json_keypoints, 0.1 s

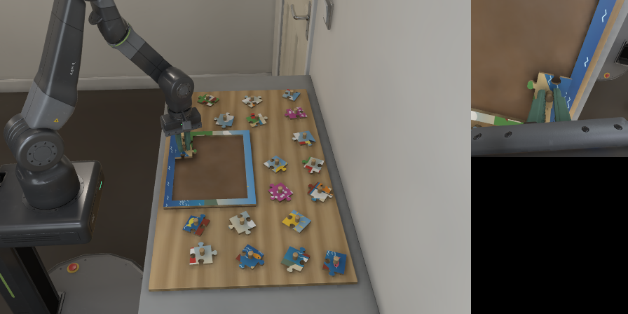R 419 159 51, 0 0 -100, -94 -34 0, 12. Base. Camera 521 -913 975, 4 74 -67, 100 -6 -1
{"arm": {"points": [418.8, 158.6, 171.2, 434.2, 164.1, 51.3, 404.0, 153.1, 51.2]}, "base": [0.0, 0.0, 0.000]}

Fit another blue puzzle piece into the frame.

{"arm": {"points": [419.6, 159.1, 167.0, 429.6, 162.7, 47.1, 410.5, 155.7, 47.0]}}
